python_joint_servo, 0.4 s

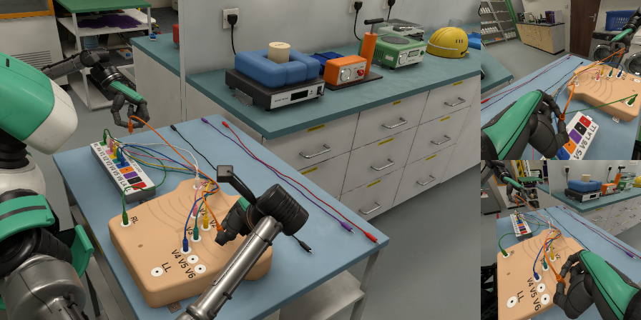R joints 136 90 -96 104 135 -90 -5, 416 -309 978, -43 36 -83, 75 66 -10, 1, tips 17 35 106, 19 58 108, 7 45 63, -10 43 56, -22 42 51. L joints 104 79 -57 125 120 -71 31, 419 150 1000, -30 -43 -85, -86 50 5, 1, tips 18 -36 106, 18 -59 107, 7 -45 62, -10 -43 55, -22 -42 50. Torso joints 112. Base. Camera 95 -792 1523, 51 68 -53, 82 -57 5
right.servo_j([2.376, 1.565, -1.678, 1.822, 2.353, -1.562, -0.088])
right.gripper.move(0.001)
right.move_thumb(0.017, 0.035, 0.106)
right.move_index(0.019, 0.058, 0.108)
right.move_middle(0.007, 0.045, 0.063)
right.move_ring(-0.010, 0.043, 0.056)
right.move_little(-0.022, 0.042, 0.051)
left.servo_j([1.824, 1.379, -0.994, 2.177, 2.099, -1.244, 0.546])
left.gripper.move(0.001)
left.move_thumb(0.018, -0.036, 0.106)
left.move_index(0.018, -0.059, 0.107)
left.move_middle(0.007, -0.045, 0.062)
left.move_ring(-0.010, -0.043, 0.055)
left.move_little(-0.022, -0.042, 0.050)
torso.move(0.112)
base.move(0.000, 0.000, 0.000)

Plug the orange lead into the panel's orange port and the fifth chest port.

right.servo_j([2.287, 1.603, -1.740, 1.856, 2.528, -1.520, -0.210])
right.gripper.move(0.000)
right.move_thumb(0.018, 0.040, 0.104)
right.move_index(0.020, 0.051, 0.104)
right.move_ring(-0.010, 0.043, 0.055)
right.move_little(-0.021, 0.041, 0.051)
left.servo_j([1.664, 1.572, -1.037, 2.289, 2.333, -1.027, 0.317])
left.gripper.move(0.000)
left.move_thumb(0.019, -0.042, 0.103)
left.move_index(0.019, -0.053, 0.105)
left.move_middle(0.007, -0.045, 0.063)
left.move_ring(-0.010, -0.042, 0.056)
